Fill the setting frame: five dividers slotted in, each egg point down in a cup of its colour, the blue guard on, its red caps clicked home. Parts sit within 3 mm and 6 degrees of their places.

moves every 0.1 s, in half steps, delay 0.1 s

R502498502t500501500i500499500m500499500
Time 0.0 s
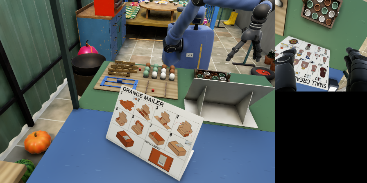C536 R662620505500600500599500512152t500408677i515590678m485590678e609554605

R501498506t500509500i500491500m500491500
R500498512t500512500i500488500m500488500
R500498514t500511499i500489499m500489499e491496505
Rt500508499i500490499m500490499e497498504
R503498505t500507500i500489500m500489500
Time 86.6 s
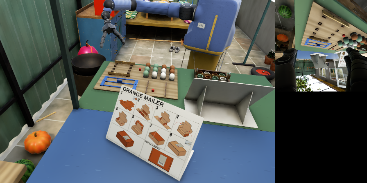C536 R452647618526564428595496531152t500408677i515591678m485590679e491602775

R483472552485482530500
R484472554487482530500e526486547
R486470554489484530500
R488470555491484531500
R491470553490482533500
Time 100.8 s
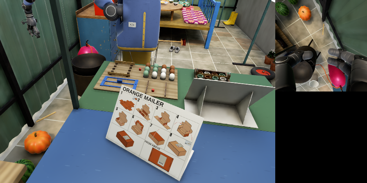C536 R267662676500600500425500566041t500465661i515529660m485529660e349509721

R502500500
R502504500t500502500e489516494
R502512500t500501500e491526494
R502520500e490534496
R502528500e490542496
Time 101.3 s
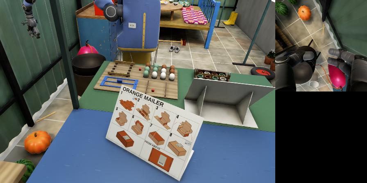C536 R267664676500600500425500566038t500469659i515529660m485529660e349510721

R502536500e489548494
R502544500e489554494
R502548500e487556496
R502552500e485558495
R502546500e487556496
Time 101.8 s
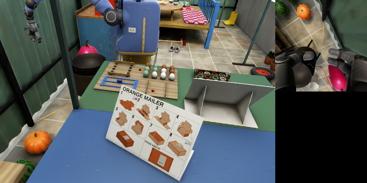C536 R267676676500600500425500566038t500469659i515529660m485529660e349521721

R502542500e489554496
R502536498e490550496
R502538498e491550494
R502540500e491552494
R502542500e490554496
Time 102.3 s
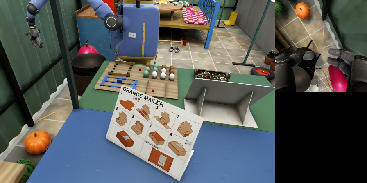C536 R267688675500600500425500566038t500469659i515529660m485529660e348532721

R502540500e490552496
R502540500e489552496
R502540500e489552496
R502538500e490552496
R502536500e493550495
